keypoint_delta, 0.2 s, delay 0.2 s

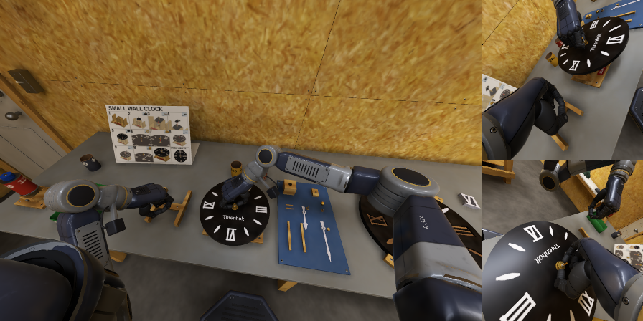R -24 528 298, -2 100 -2, -96 -2 -29, 6, tips 18 32 106, 18 62 108, 6 45 69, -10 40 62, -22 40 56. L -255 491 256, 0 100 0, -68 0 -73, 0, tips 16 -41 105, 19 -50 108, 7 -45 63, -10 -43 56, -22 -42 51. Base. Camera 634, 0 70 71, 100 0 0

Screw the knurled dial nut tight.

R500500499504500501496500498t489499500i511499500m500500499r500500500l500500500 L500500500497499496504499502t504483489i504516488m500500500r500500499l500500500 B500500500
